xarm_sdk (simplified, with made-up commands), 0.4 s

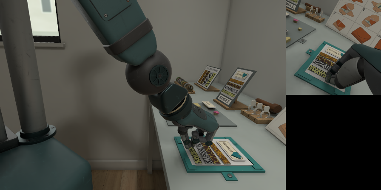R 249 403 881, -20 28 -94, 80 60 1, 0, tips 15 38 124, 18 48 125, 6 44 70. Base. Camera 361 48 1107, -58 77 -28, 80 61 2
arm.set_servo_cartesian([249.3, 402.8, 880.5, 179.3, -20.0, 127.1])
arm.set_gripper_position(0)
arm.move_thumb(14.7, 38.3, 124.0)
arm.move_index(17.9, 48.4, 124.7)
arm.move_middle(6.4, 43.7, 70.1)
base.move(0.0, 0.0, 0.0)

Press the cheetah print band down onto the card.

arm.set_servo_cartesian([273.8, 384.7, 936.3, 185.6, -11.3, 129.6])
arm.set_gripper_position(143)
arm.move_thumb(14.4, 18.7, 124.2)
arm.move_index(16.0, 73.4, 127.3)
arm.move_middle(6.4, 43.7, 72.2)
